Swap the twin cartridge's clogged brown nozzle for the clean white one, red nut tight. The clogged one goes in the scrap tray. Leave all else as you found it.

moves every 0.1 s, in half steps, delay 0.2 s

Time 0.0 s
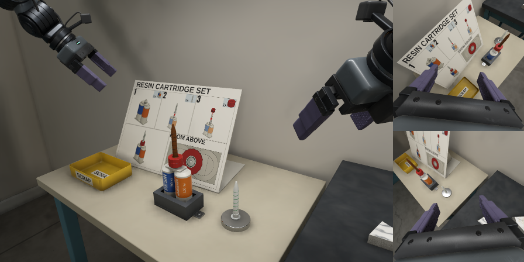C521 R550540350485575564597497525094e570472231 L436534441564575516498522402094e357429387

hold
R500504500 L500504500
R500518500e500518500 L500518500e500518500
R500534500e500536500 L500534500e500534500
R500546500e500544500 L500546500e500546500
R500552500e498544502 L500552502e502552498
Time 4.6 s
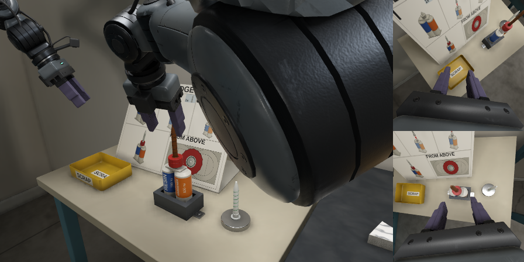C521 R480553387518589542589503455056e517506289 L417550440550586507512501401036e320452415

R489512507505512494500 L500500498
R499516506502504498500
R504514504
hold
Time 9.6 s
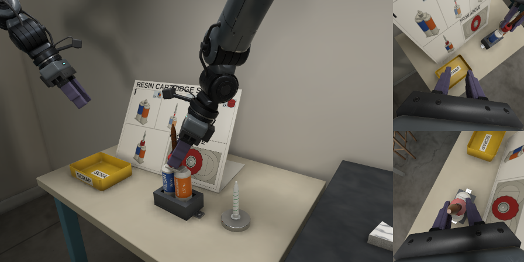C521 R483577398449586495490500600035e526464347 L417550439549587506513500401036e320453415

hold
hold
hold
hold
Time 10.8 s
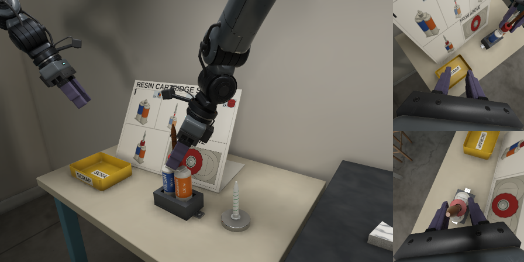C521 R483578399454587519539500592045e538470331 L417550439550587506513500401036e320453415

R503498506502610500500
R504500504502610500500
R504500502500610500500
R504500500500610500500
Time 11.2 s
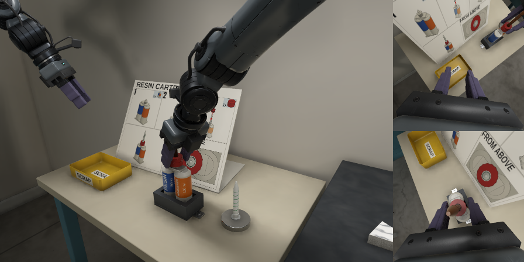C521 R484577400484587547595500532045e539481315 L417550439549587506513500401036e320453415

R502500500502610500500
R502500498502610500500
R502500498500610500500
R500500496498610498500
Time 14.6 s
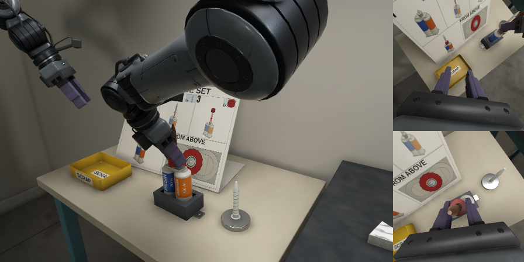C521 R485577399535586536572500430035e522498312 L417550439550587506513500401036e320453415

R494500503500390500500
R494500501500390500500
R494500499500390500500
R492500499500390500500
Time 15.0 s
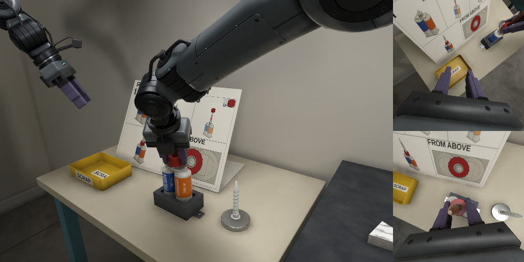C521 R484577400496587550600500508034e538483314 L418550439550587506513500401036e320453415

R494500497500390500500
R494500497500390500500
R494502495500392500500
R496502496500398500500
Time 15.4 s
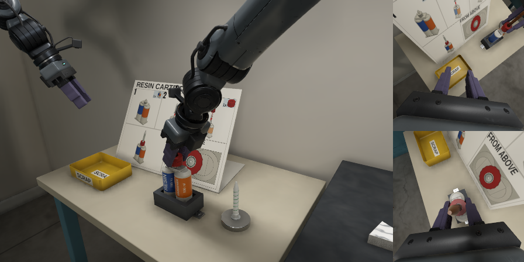C521 R483577399460587530560500580034e540471328 L418550439550587506513500401036e320453415

R497502494500408498500
R498502496502432498500
R498502498500458500511
R500502500500480500500
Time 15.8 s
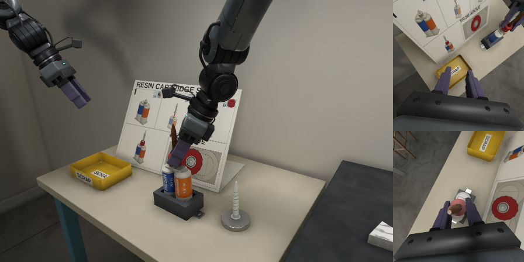C521 R483577398450587495490500600034e526463347 L417550439549587506513500401036e320453415

hold
hold
R498500500500502500500
R498500502500514500500
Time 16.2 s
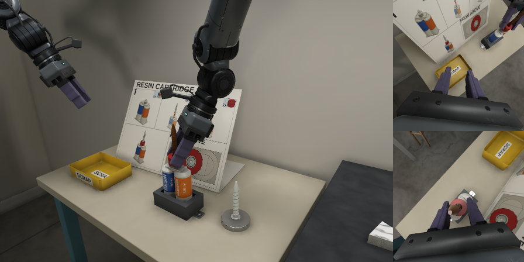C521 R483577398451586488477500597045e523463350 L417550439549587506513500401036e320453415

R500500502500532500500
R500500502500560500500
R501500506500584500500
R501500506500600500500
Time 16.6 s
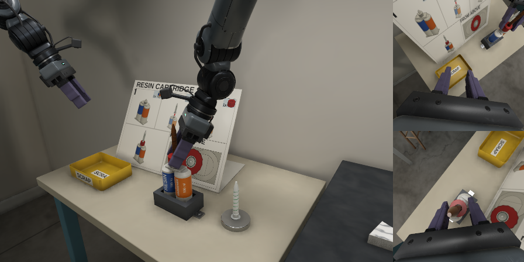C521 R482577398450587497495500600045e531465342 L417550439549587506513500401036e320453415

R501498506502606500500
R503498506502610500500
R506498505500610500500
R504500504500610500500
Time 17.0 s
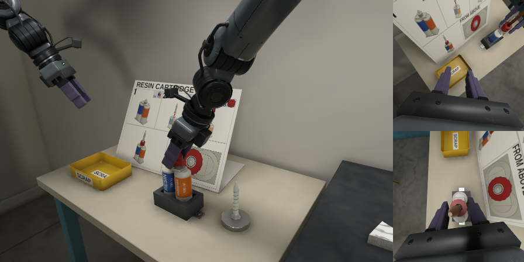C521 R483577399466587536573500568045e541475321 L417550439550587506513500401036e320453415

R504500504502610500500
R504500500502610500500
R504500498500610498500
R502500500500610498500
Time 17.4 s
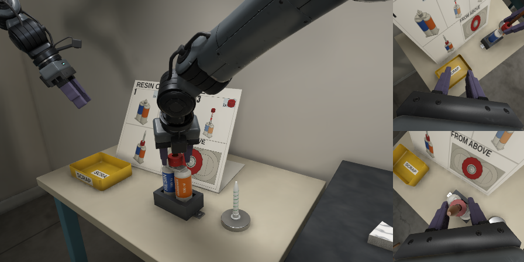C521 R484577400499587550600501501045e535488312 L417550439549587506513500401036e320453415

R502500500500610500500
R502500496500610500500
R501502494500610498500
R498502496498610498500
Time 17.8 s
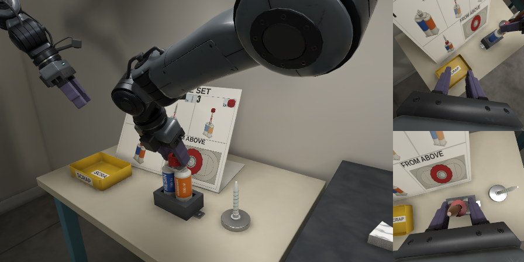C521 R486577399536587534567501426045e514502313 L417550439549587506513500401036e320453415

R496500496498608500500
R496498496500602500500
R496500496500592498500
R494500495498568498500
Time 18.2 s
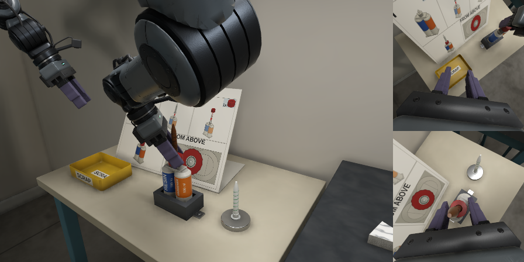C521 R486577398548587490480500402045e494505323 L417550439549587506513500401036e320453415

R494500497500542500460
R498500500500520500460
R500500500500504500460
hold
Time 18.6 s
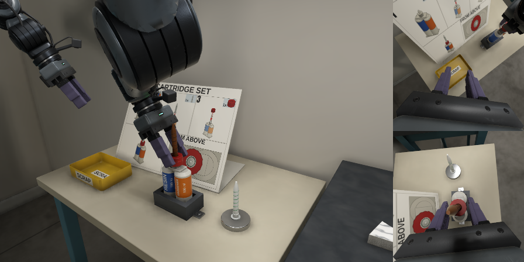C521 R485577397542587473446500416045e486502329 L417550439549587506513500401036e320453415

R500500500500500500490
R500500500500500500490
R500500500500500500490
hold
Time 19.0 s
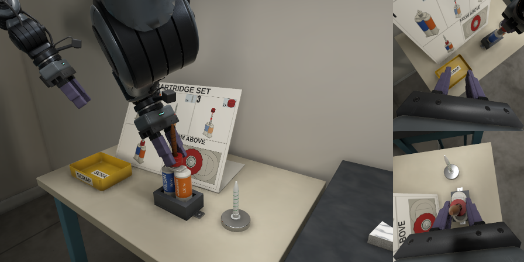C521 R485577397542587473446500416035e486502329 L417550439549587506513500401036e320453415

hold
hold
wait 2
R500500502500486500500
R502500502500466500500
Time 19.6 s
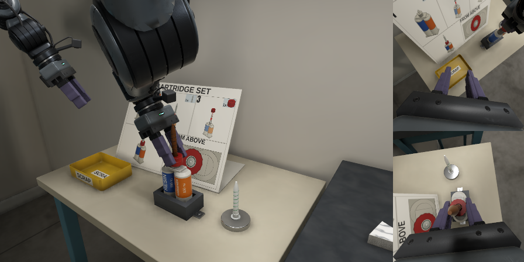C521 R485577397542587473446500416035e486502329 L417550439549587506513500401036e320453415

R502500504500440500500
R501500506502416500500
R501500506502402500500
R501498508502394500500
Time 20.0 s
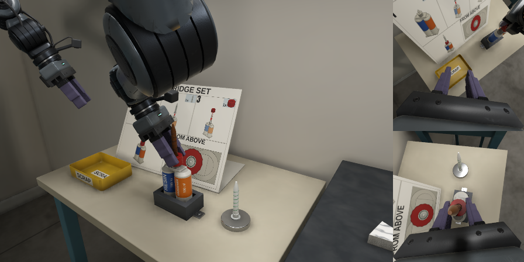C521 R486577398549587493487500401035e495505322 L417550439549587506513500401036e320453415

R499500508500390500500e598484455
R497500508502390500500
R495498507502392500500
R495500506500392500500
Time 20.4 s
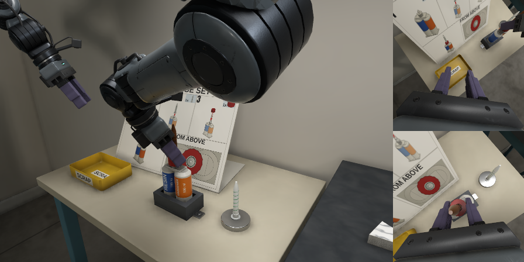C521 R485577399539586532565500424035e516501313 L417550439550587506513500401036e320453415

R495500506500390502500e592428503
R494500503500390502500
R492500501502390500500
R492500501500390500500
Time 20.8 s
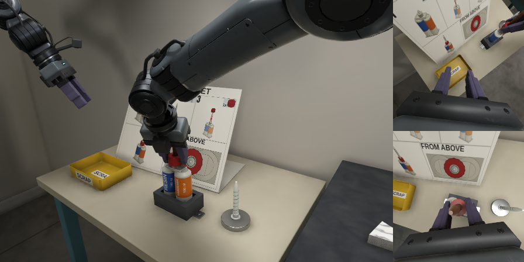C521 R484577400497587550600499507035e536486313 L417550439550587506513500401036e320453415

R494500499500390500500
R494500497500390500500
R494502497500390500500
R496502496500392500500
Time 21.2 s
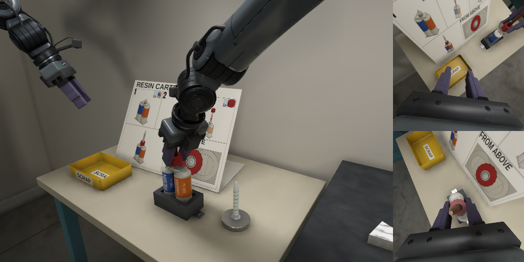C521 R483577399464587534568500573035e541473323 L417550439550587506513500401036e320453415

R496502496500398500500
R498502496500408500500
R498502496500432498500
R500502498500458498510
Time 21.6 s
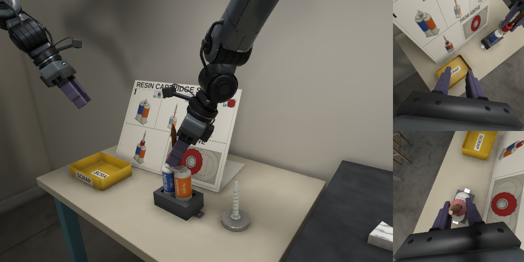C521 R483576398450586495491500600035e530464344 L417550439549587506513500401036e320453415

R500502500500480500500
hold
R500502500500498498500
hold
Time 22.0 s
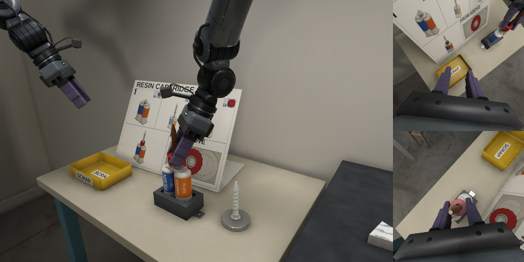C521 R483577398451586489477500597045e523463350 L417550439549587506513500401036e320453415

hold
R500500502500504500500
R500500502500516500500
R500500500500532500500
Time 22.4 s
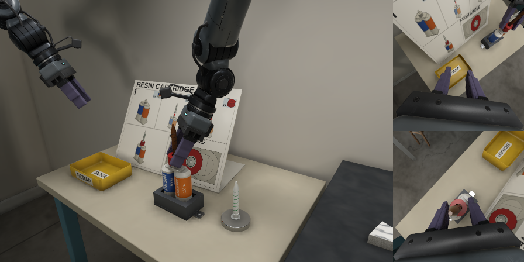C521 R483577398451587490479500598045e523463350 L417550439549587506513500401036e320453415

R500500502500558500500
R500500504500584500500
R501500506500600500500
R503498506502606500500
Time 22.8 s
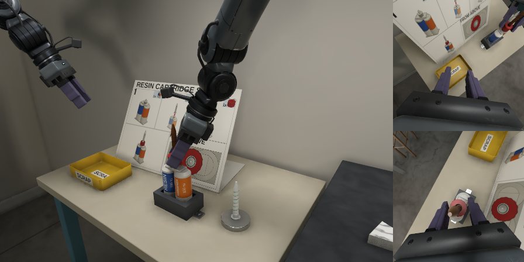C521 R483577398453587514530500595045e535467337 L417550439550587506513500401036e320453415

R503498506502608500500
R504498504502610500500
R504500504502612500500
R504500502500610500500
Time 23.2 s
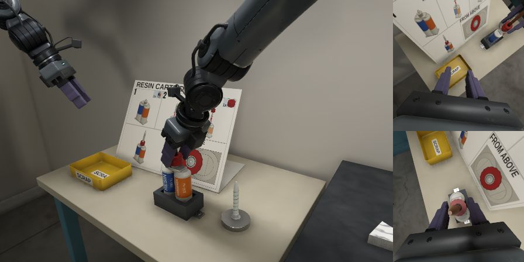C521 R483576399475587543586500551045e541477318 L417550439550587506513500401036e320453415

R504500502500610500500
R504500502502610500500
R502500498502610500500
R502500496500610498500
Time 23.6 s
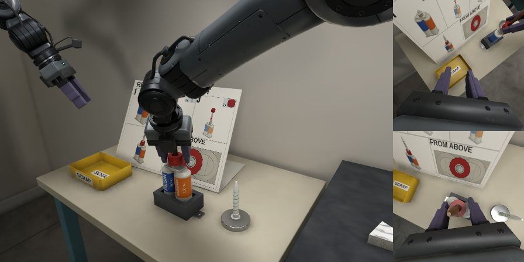C521 R485576400515587548595501470045e531491312 L417550439549587506513500401036e320453415

R502500496498610498500
R500500496500610500500
R499502494500610500500
R497502494498608498500
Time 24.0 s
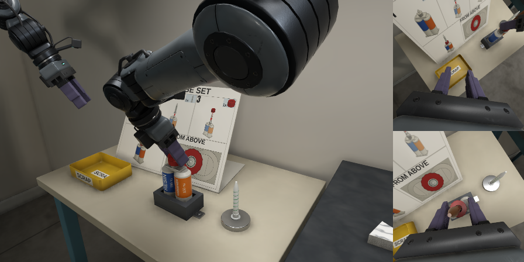C521 R486576399545587520540501408045e509504315 L417550439549587506513500401036e320453415

R496500496498602498500
R494498497500594500500
R494500497500570500500
R496500498500542500460
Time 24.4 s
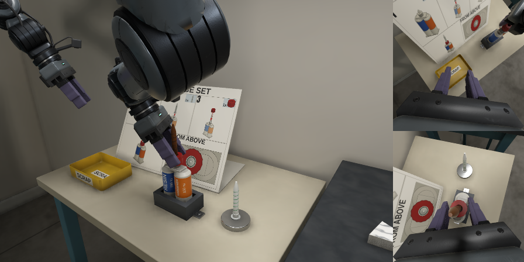C521 R486576398546587482463500407045e490504326 L417550439549587506513500401036e320453415

R498500498500518498460
R500500500500504498460
R498500502500500500500
R500498502500500500465
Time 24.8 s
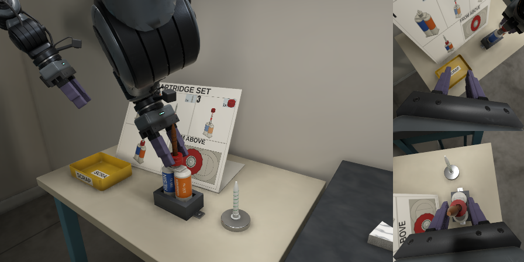C521 R485577397542586473446500416035e487502329 L417550439549587506513500401036e320453415

hold
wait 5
R502496502
hold
hold
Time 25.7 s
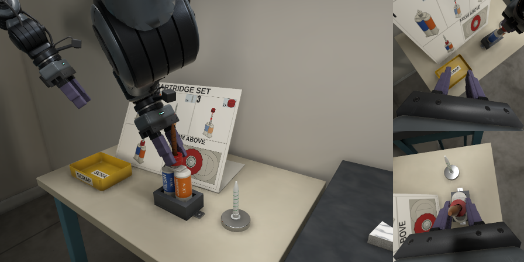C521 R485576397542586473446500416034e486502329 L417550439549587506513500401036e320453415

hold
R500498502500486500500
R500498502500466500500
R502500504500440500500
